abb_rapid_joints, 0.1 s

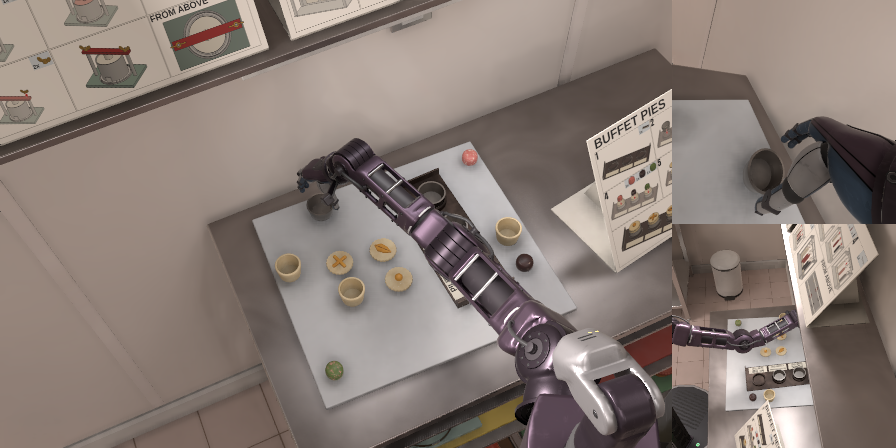R joints 41 52 8 45 -145 65 173, 498 -626 72, 0 0 -100, 85 -53 0, 73, tips 13 -4 105, 20 81 106, 6 82 105, -9 34 56, -18 33 50. Torso joints 685. Base. Camera 239 305 1374, 14 -55 -83, -99 -12 -9
MoveAbsJ [41.3,51.9,8.1,45.3,-145.4,64.6,172.6], vmax, fine, tool0;
g_MoveTo 72.6;
Set_thumb [12.6,-3.6,104.7];
Set_index [19.9,81.4,105.5];
Set_middle [5.5,81.7,105.2];
Set_ring [-8.6,33.8,55.6];
Set_little [-18.1,32.6,49.9];
Set_torso [685.5];
Set_base [0.0,0.0,0.0];

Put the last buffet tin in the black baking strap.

MoveAbsJ [42.5,51.7,7.7,42.5,-144.0,63.2,168.9], vmax, fine, tool0;
g_MoveTo 72.7;
Set_thumb [12.6,-4.2,104.7];
Set_index [19.9,81.5,105.5];
Set_middle [5.5,82.2,105.3];
Set_ring [-8.7,33.8,55.5];
Set_little [-17.8,32.6,50.1];
